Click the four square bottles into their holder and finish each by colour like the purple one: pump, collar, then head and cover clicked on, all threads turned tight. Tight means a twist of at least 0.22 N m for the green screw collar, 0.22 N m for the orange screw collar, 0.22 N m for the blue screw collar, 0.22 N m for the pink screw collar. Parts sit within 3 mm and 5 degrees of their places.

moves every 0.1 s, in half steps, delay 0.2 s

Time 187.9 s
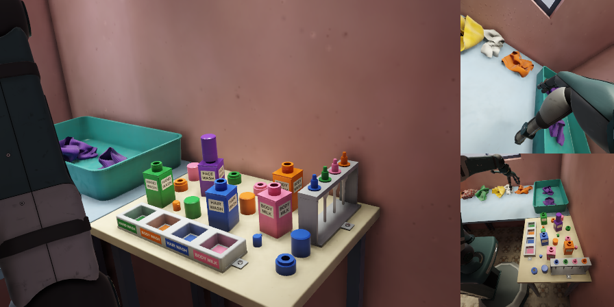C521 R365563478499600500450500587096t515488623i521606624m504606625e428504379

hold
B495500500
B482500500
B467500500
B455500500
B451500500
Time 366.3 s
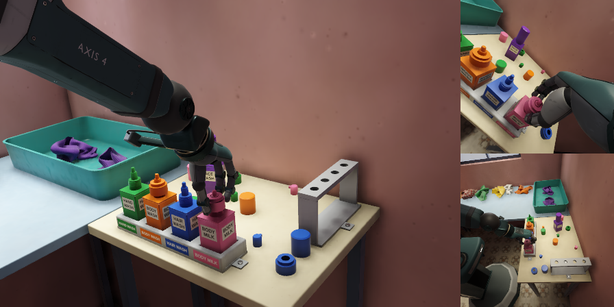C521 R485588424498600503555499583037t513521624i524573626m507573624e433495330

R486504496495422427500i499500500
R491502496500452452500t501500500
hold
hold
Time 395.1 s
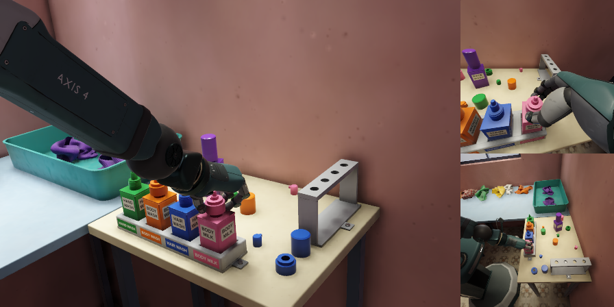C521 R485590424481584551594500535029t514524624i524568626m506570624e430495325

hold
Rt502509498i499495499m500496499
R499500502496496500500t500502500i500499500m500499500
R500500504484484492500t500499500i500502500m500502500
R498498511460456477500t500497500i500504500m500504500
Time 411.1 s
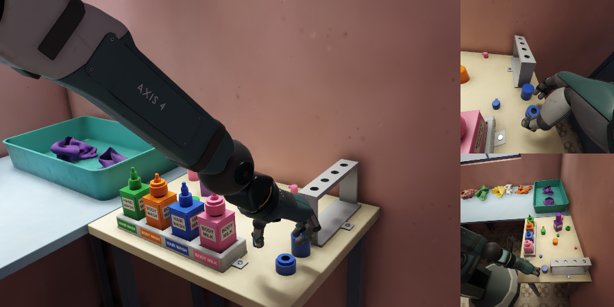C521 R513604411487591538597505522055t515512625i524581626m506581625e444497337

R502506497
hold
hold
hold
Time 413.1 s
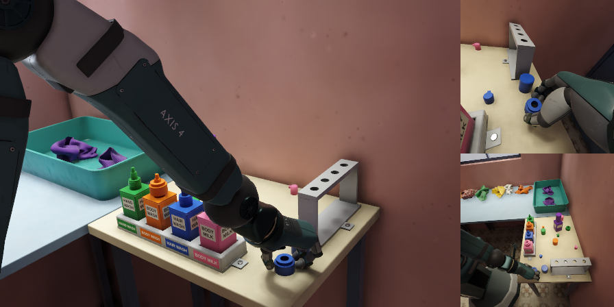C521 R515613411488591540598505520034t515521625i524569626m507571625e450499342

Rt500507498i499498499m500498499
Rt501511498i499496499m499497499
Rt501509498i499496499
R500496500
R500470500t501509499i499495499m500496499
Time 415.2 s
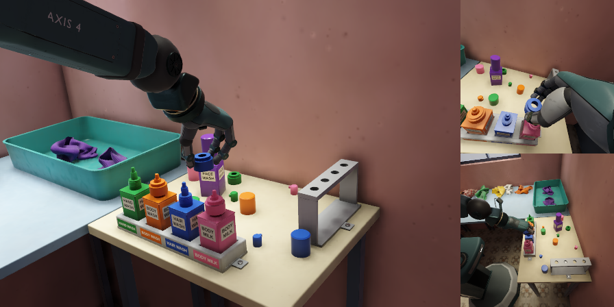C521 R482569429478593529584503554030t515523624i524567626m506569625e429495322

R484526511500496500500
R493514503t501509498i499495498m500496498
Rt501507499i499496499m500497499
R499502502
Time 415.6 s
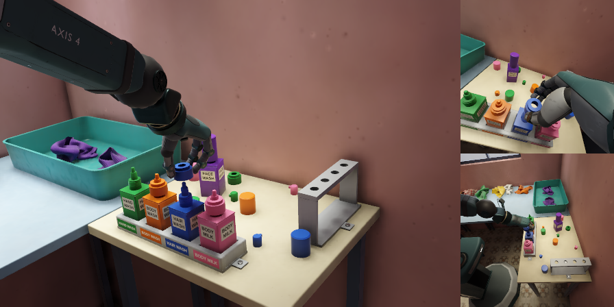C521 R471576435475593526577503563030t515523624i524567626m506569625e430495326

R500502500500500500500
hold
hold
hold
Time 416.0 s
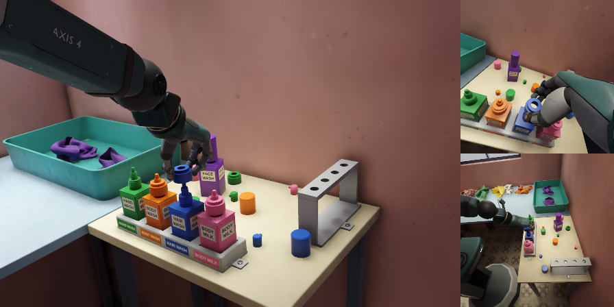C521 R471577436475593526577503563031t515523624i524567626m506569625e431495326

R502502501503506502500
R502506501506510506500
R500518500
R500530500502502501500
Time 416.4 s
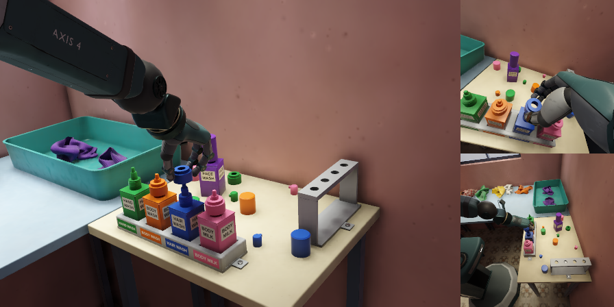C521 R471577436474593527578503562031t515523624i524567626m506569625e431495326

R500532500
R500530500
R500524500
R500518500
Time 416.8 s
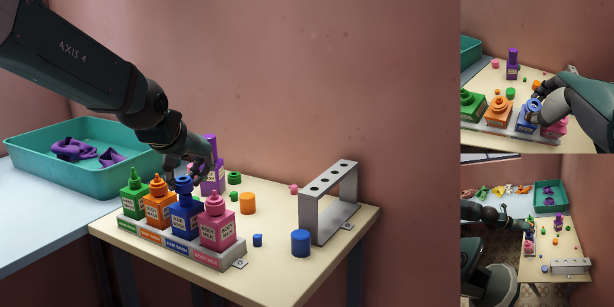C521 R471583436474592530580503560031t515523624i524567626m506569625e431495328

R501510498
R501504498
hold
hold
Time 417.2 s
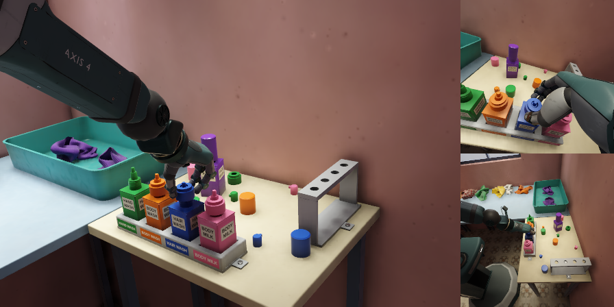C521 R471587436474592530580503560031t515523624i524568626m506570625e432495330

R500502500500496496500t500504499i500498499m500498499
R499502502498488489500t499500500i499500500m500499500
R495500504483462475500t500498500i500502500m500502500
R493500507467436459500t500496500i500504500m500505500
R492500509465422451500
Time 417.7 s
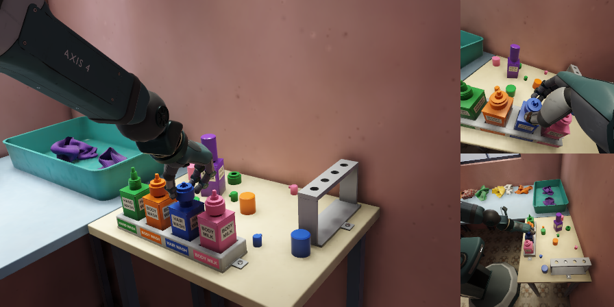C521 R471587436476593529577501563031t516522624i524568625m506570625e432495330

R490500505473418447500t500498500m500502500
R488500500482416443500i500503500
R487502499491418440500t500501500i500502500
R488504497502422435500
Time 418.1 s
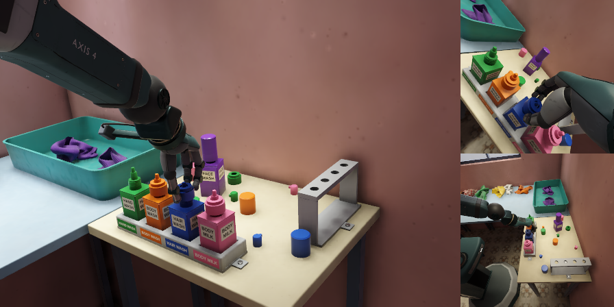C521 R471587436503600500533499594039t516519624i524572625m506574625e434495334

R490506493508432436500
R492504495507460459500t499500500
R496502500503486485500
hold
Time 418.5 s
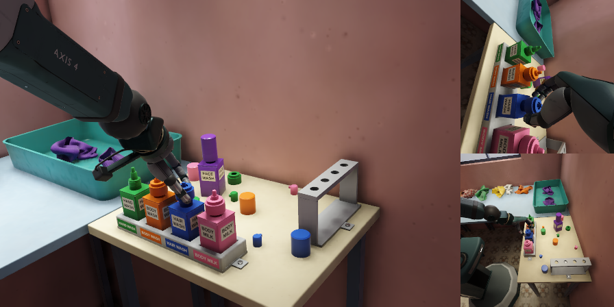C521 R470587436543590510481499598039t516520624i524574625m506574625e432495330

R500500500
Rt500505500i500495500m500495500
R500500500499502502500
R500500500498504506500t500505500i500495500m500495500
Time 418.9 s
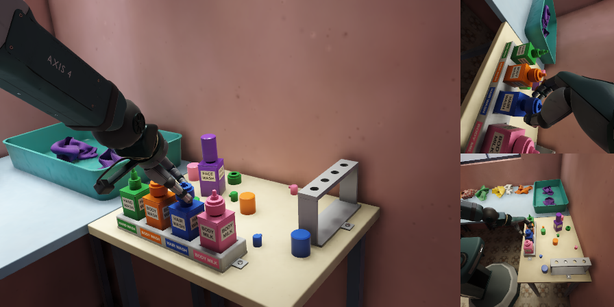C521 R470588436552584517469500595039t515519624i524574625m506574625e431495329

R503498502496514514500t500499500m500500499
R505498503494526527500t501505499m500498499
R509498504494548546500t501510498i499496499m500495499
R512496503497570560500t502514497i499494499m500493499
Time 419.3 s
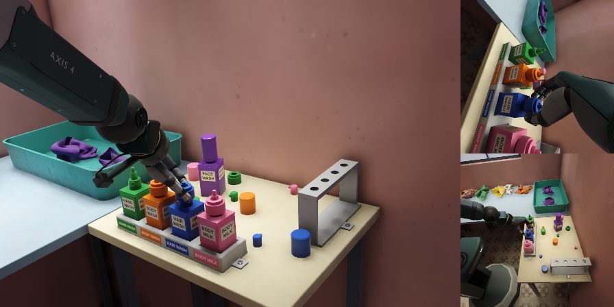C521 R470588436546588511476500597033t515522625i524570626m506571625e432495330

R512498503506582564500i499494498m500493498
R511498498515586562500t502513497i499493498m500493498
R510500495524588558500t502514497
R508504491535586553500
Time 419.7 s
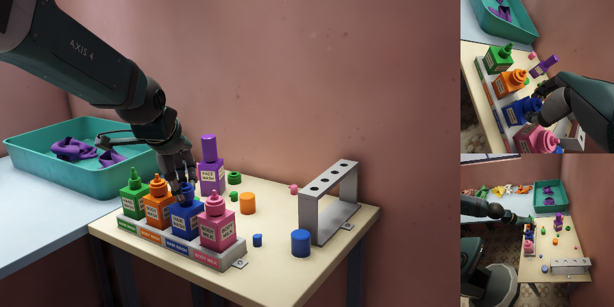C521 R470588436512599498521499598030t515524624i524568626m506569625e433495334

R506506487548582550500
R504506486553572546500
R502506489535542527500
R500504496512514510500
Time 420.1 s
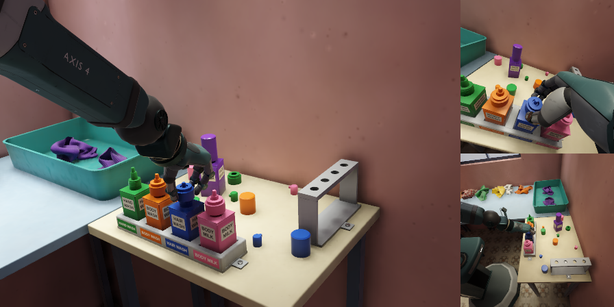C521 R471588436475590535581499559029t514524624i524569625m506569625e432495330

hold
hold
R497500501497496498500t502510498i499495499m500495500
R498500503489488491500t500503500i500498500m500498500
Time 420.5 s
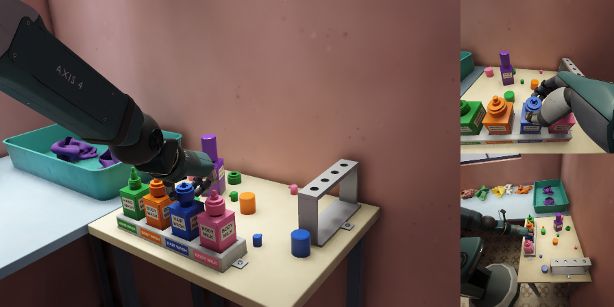C521 R471588435473584548587500549030t515524624i524569625m506569624e431495328

R495498508469462475500t500499500i500501500m500501500
R492496512452432457500t499497500i500503500m500503500
R492498512451416447500t499497500i500504500m500504500
R489498510463410443500
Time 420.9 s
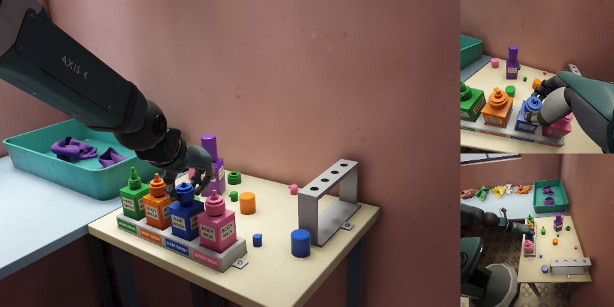C521 R471588435478594527575499566032t516523625i524570626m506570625e432495329

R487498506475406439500t500498500m500501500
R486500500486408434500
R486502496497412427500
R487504494506422428500m500500501
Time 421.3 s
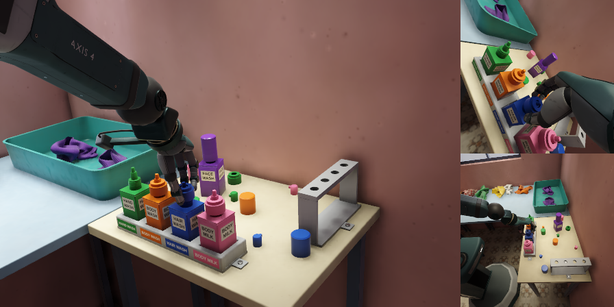C521 R471588436510600499524499597038t515520625i524573626m506573625e434495334

R491502496506452454500
R496502500504484483500
hold
R500500500
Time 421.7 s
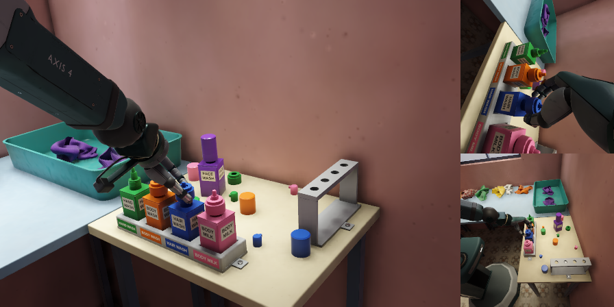C521 R470588435552584517469500595039t515519625i524574626m506573626e431495329

Rt500506500i499493500m500494500
R500500500499502502500
R500500500497504505500t500506500i500493500m500494500
R502498501496512514500t500503499i500498499m500498499
R505498503494526527500t501508498i500496498m500496498
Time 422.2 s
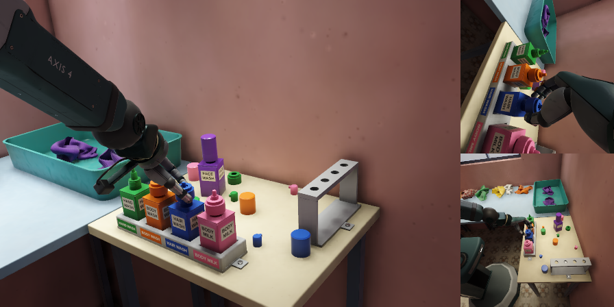C521 R470588436552584517470500595032t515522625i524570626m506570626e431495329

R509498504494548546500t502513497i499494498m500494497
R512496503497570560500t502514497m500493498
R512498500506582564500i499493499
R511500498515586562500
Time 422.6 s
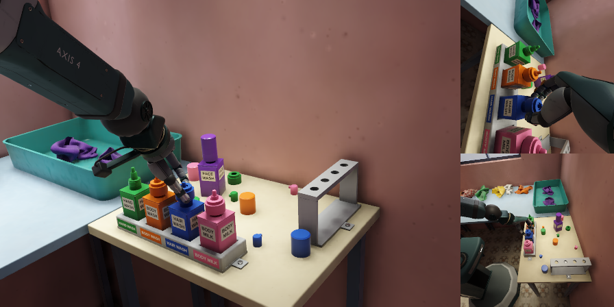C521 R470588436535594504491499600030t515523624i524568625m507569625e432495332

R510502495524588558500
R508504491534586555500
R506506487547582552500
R504506486553572546500
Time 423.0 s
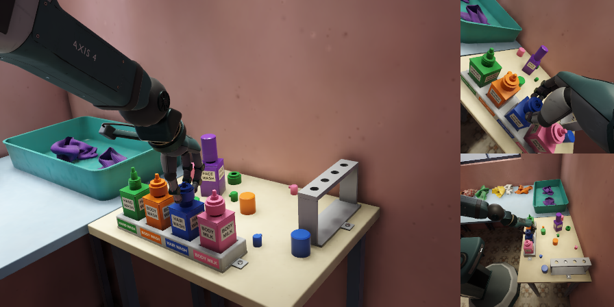C521 R471588436490599507552499585029t514524624i524567626m507569625e434495334

R502504489536542528500
R500504496513514509500
hold
Rt503513497
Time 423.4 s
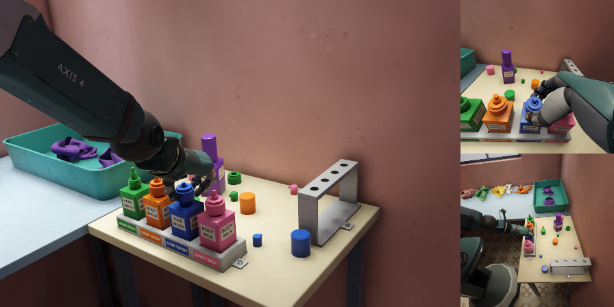C521 R471588435473584547587500550030t514524624i524568626m507570625e432495328

R498500499t502510498i499495499m499494499
R498500499497498498500t501503500i500498500m500498500
R498500503488490492500t500499500i500501500m500501500
R496498509469462475500t499497500i500503500m500503500
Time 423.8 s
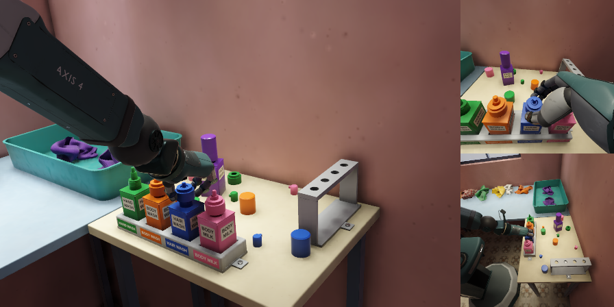C521 R471588435473584548587500549030t515524624i524568626m507570625e431495328

R494498513452432457500t499496500i500505500m500504500
R492496512451416447500
R490496508461410442500t500499500i500504500m500501500
R488498504474406438500
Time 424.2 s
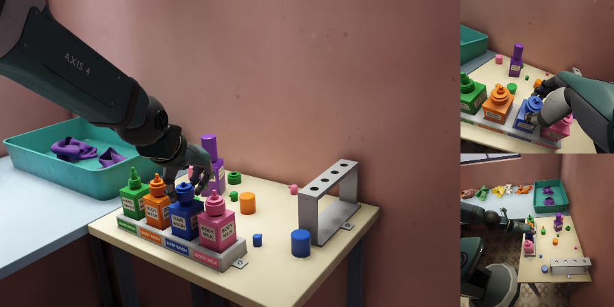C521 R471588436480596521570499572036t515521625i524571626m507573625e433495331

R487500501486408434500i499501499
R488502497499412428500i499499499
R487504494506422428500
R489504495506454454500
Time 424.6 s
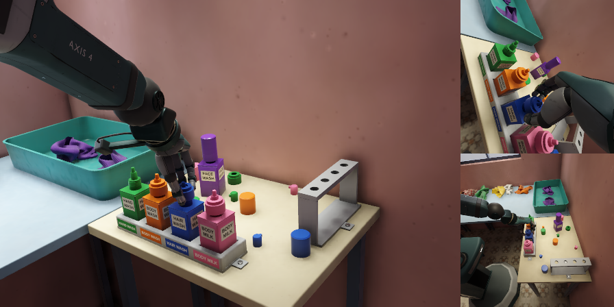C521 R471588436516599498515499599039t515520624i524575626m507574625e433495334

R497502498504484483500
hold
hold
R499500502499502502500t500505500i500496500m500495500
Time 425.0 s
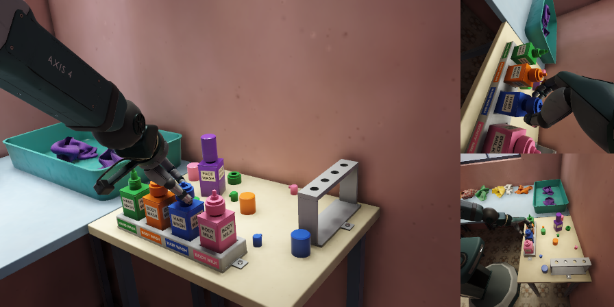C521 R470588436552584517469500595039t515520624i524574625m507574625e431495329

R499500502497504505500
R502498501495514516500t500505500i500496500m500495500
R505498503494526527500t501500500i500496500m500499500
R508498505495548544500t501503499i500499500m500498499
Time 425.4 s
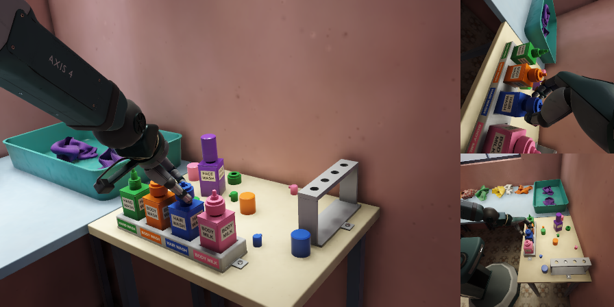C521 R470588436551585516471500596033t515522625i524571625m507571626e431495330

R511496505497570560500t501509498i500498499m499496498
R512498500505582565500t501513497i499497499m499494498
R511498498515586562500t501510498i500498499m500495498
R510500495525588557500m500495499
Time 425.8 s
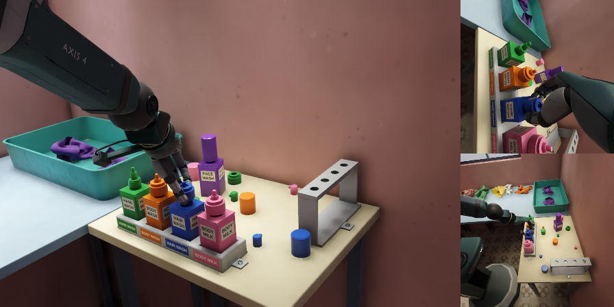C521 R470588436529596502498499600032t515523624i524569625m507570625e433495334

R510504492535586553500i500497500
R508504488546582551500t501511498m500494499
R504506486553572546500t501512497i499496499m500493498
R502506489536542528500t502512497m500492498
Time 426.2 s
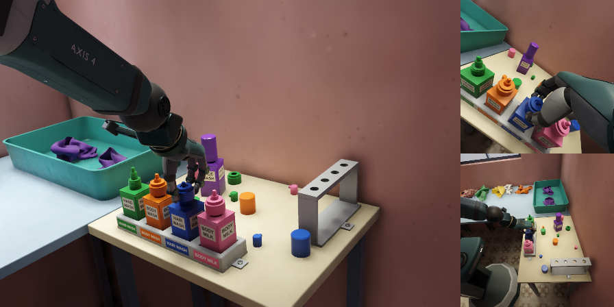C521 R471588436482597516565499576030t515524624i524569625m506570625e433495332

hold
R502502501502502501500
hold
hold
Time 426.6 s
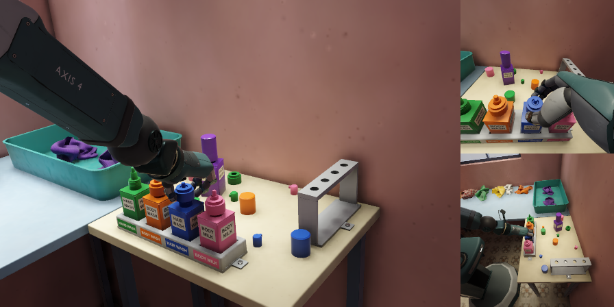C521 R471588435473584548587500549030t514525624i524569625m507570625e431495328

R499500502497496498500t501508498i500497499m499495499
R498500503488488492500t500502500i500499500m500499500
R496498509469462475500t500499500i500502500m500502500
R494496513452434457500t500497500i500503500m501503500
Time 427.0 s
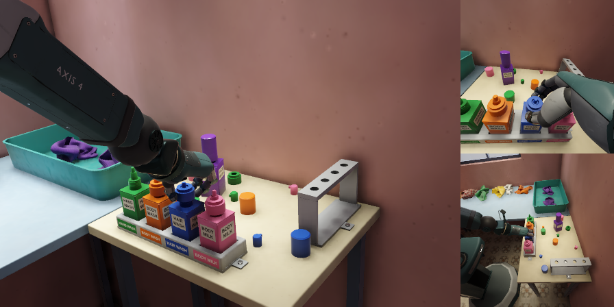C521 R471588435473585546587500550030t515524624i524569625m507570625e432495328

R492496512451416447500i500503500
R490496508461410442500m500501500
R488498504475408439500
R487502501486408434500t500499500i500501500
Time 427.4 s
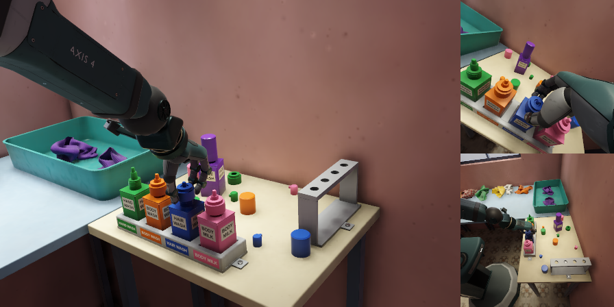C521 R471588436488599509556499583036t515521624i524572625m507573625e433495333

R488504497497410427500m500501500
R487504494506422428500
R489502495506452454500i500501500
R496500500504484483500
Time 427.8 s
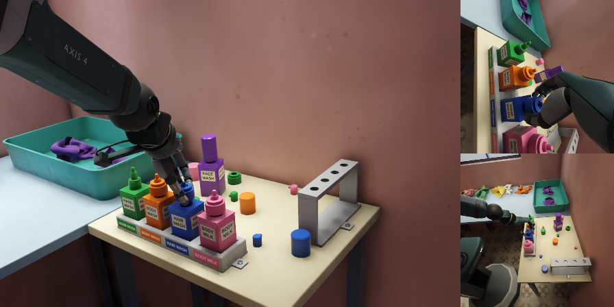C521 R470588436536593505490499599037t515521624i524573625m507573625e432495332

hold
R500500500
Rt500504500i500496500m499496500
R500500500499502502500
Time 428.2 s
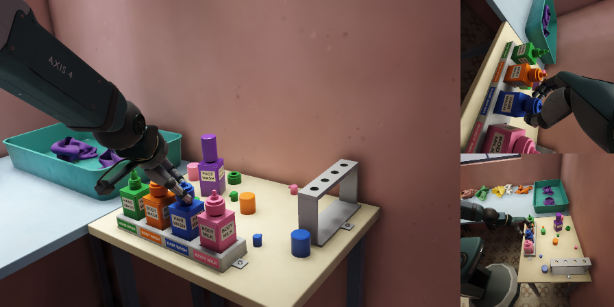C521 R470588436552584517469500595038t515520624i524574625m507574625e431495329

R500500500498504506500t500504500i500496500m500496500
R502498501496514514500t500499500i500496500m500501500
R505498503494526527500t500504500i500499500m500499500
R508498505494548546500t501509498i499498499m500497499
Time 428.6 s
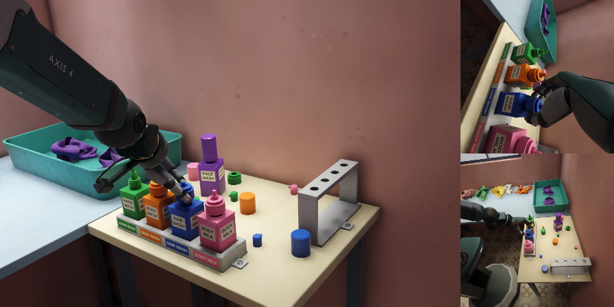C521 R470588436550585515472500596033t515522624i524570625m506571625e431495330

R511496505497570560500t502514497i499496499m500494498
R513498501506582564500t502510498i499497499m500496499
R511498498515586562500t501507499i500496500
R510500495524586558500
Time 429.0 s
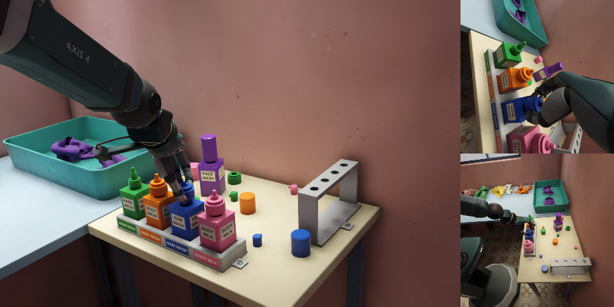C521 R470588436517598498513499599030t515525624i524570625m506570624e433495334

R510504492534586555500
R508506488547582552500t502509498m500495499
R504506486553572546500t502511498i499496499m500494499
R504504491535542527500t503512498
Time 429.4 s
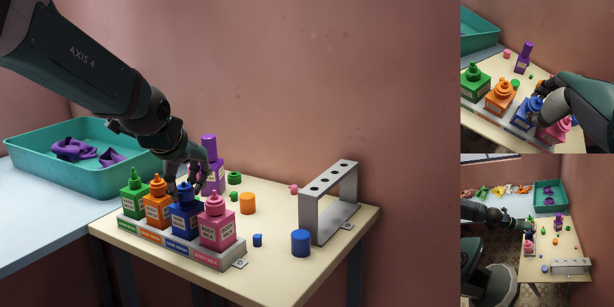C521 R471588436479595522571500570030t514524624i524569625m506570625e433495332

R502502497513514509500i499495499
hold
Ri499495498
Rt501509498i499496499m500495499
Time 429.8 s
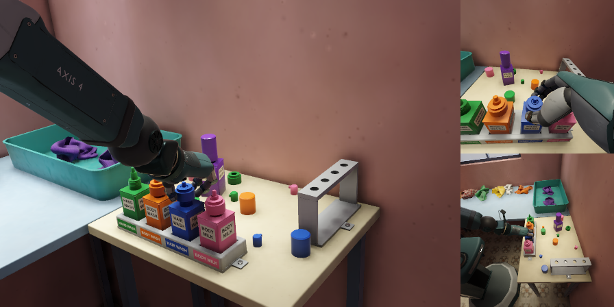C521 R471588435473584548587500549030t515525624i524569626m507570625e432495328

R500500500496496500500t500503500i500499500m500498500
R499500502488488492500t500499500i500501500m500501500
R496498509469462475500t500497500i500503500m500503500
R496496514452432457500t500497500i500504500m500504500
R494496513451416447500
